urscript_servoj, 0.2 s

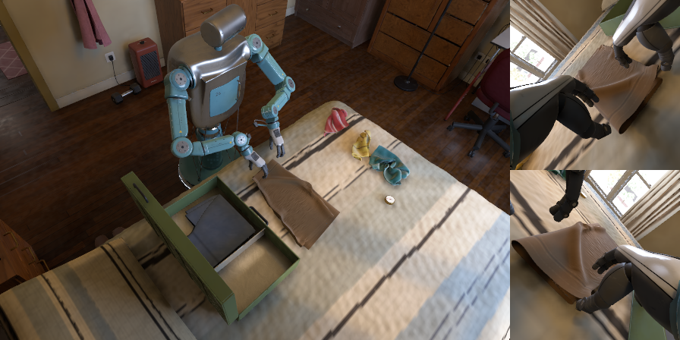R joints 54 33 -74 107 13 -69 66, 513 -94 72, 8 2 -100, 98 19 8, 70, tips 15 4 125, 21 89 126, 4 89 125. L joints 50 26 -66 112 12 -79 57, 496 54 106, 6 -2 -100, -97 23 -6, 52, tips 15 -13 124, 21 -80 126, 4 -80 125. Torso joints 229. Base. Camera 1154 -902 1409, -39 48 -79, 71 70 7
servoj([0.9467, 0.5794, -1.2995, 1.8744, 0.2225, -1.2045, 1.1434]) # right
rq_move(68) # right
set_thumb([0.015, 0.004, 0.125]) # right
set_index([0.021, 0.089, 0.126]) # right
set_middle([0.004, 0.089, 0.125]) # right
servoj([0.8702, 0.4581, -1.1536, 1.9476, 0.2175, -1.3753, 1.0026]) # left
rq_move(117) # left
set_thumb([0.015, -0.013, 0.124]) # left
set_index([0.021, -0.080, 0.126]) # left
set_middle([0.004, -0.080, 0.125]) # left
set_torso([0.229])
set_base([0.000, 0.000, 0.0000])

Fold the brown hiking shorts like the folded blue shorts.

servoj([0.9389, 0.5740, -1.3021, 1.8585, 0.2128, -1.1919, 1.1449]) # right
rq_move(67) # right
set_thumb([0.015, 0.003, 0.125]) # right
set_index([0.021, 0.090, 0.126]) # right
servoj([0.8566, 0.4585, -1.1617, 1.9279, 0.1971, -1.3446, 1.0030]) # left
rq_move(109) # left
set_thumb([0.015, -0.010, 0.124]) # left
set_index([0.021, -0.084, 0.126]) # left
set_middle([0.004, -0.084, 0.125]) # left
set_base([0.000, 0.000, -0.0001])
